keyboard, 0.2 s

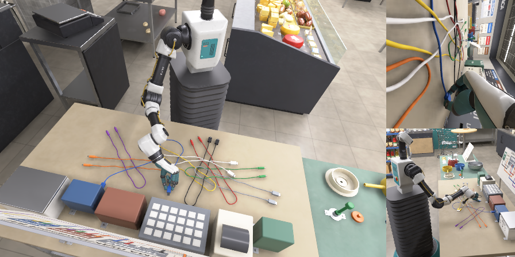R -48 896 420, -2 70 -71, 100 0 -3, 5, tips 15 32 125, 15 61 127, 6 43 74, -10 40 66, -21 39 59. Base. Camera 910, 5 75 66, 100 -7 0

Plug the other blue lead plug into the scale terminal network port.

> x5 thumb 2 12 -4 index 2 -11 -4 middle 0 0 -2 ring 0 0 -2 little 0 0 -3
